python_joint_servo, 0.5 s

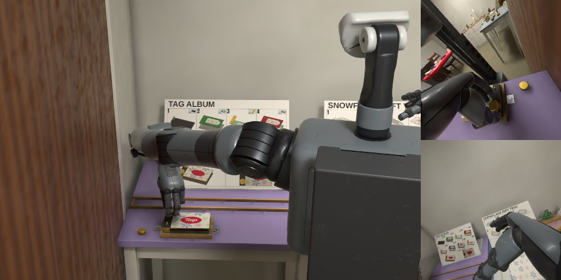R joints 17 45 7 127 -111 69 -113, 490 -92 1213, 12 86 -50, 99 -15 -1, 96, tips 17 -13 122, 29 106 123, 6 107 125, -18 107 121. L joints 41 63 -51 29 -87 107 5, 438 546 855, 0 2 -100, 81 59 1, 30, tips 17 -24 123, 26 -70 124, 6 -70 124, -13 -40 66. Torso joints 703. Base. Camera -1015 39 1787, 88 23 -42, 25 -97 -1
right.servo_j([0.299, 0.784, 0.131, 2.224, -1.934, 1.196, -1.967])
right.gripper.move(0.096)
right.move_thumb(0.017, -0.013, 0.122)
right.move_index(0.029, 0.106, 0.123)
right.move_middle(0.006, 0.107, 0.125)
right.move_ring(-0.018, 0.107, 0.121)
left.servo_j([0.711, 1.104, -0.888, 0.509, -1.524, 1.859, 0.090])
left.gripper.move(0.030)
left.move_thumb(0.017, -0.024, 0.123)
left.move_index(0.026, -0.070, 0.124)
left.move_middle(0.006, -0.070, 0.124)
left.move_ring(-0.013, -0.040, 0.066)
torso.move(0.703)
base.move(0.000, 0.000, 0.000)

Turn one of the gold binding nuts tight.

right.servo_j([0.301, 0.784, 0.128, 2.222, -1.935, 1.196, -1.967])
left.servo_j([0.725, 1.110, -0.917, 0.539, -1.561, 1.859, 0.000])
left.gripper.move(0.016)
left.move_thumb(0.017, -0.031, 0.123)
left.move_index(0.025, -0.065, 0.124)
left.move_middle(0.006, -0.064, 0.124)
